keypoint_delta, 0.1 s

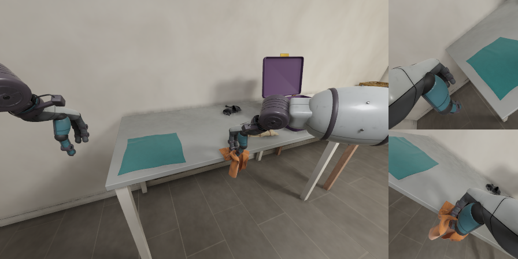R 189 380 505, 0 100 -2, -34 2 94, 0, tips 22 51 151, 30 71 154, 7 69 154. L -414 275 414, -1 100 1, 22 1 -98, 56, tips 21 -20 153, 30 -96 155, 5 -96 155. Base. Head -16 28. Camera 1209, 0 47 88, 100 0 0

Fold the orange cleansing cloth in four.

Rt503519492i499486494m500493497 L500500500499500504501500496t500500500i500500500m500500500 B500500500
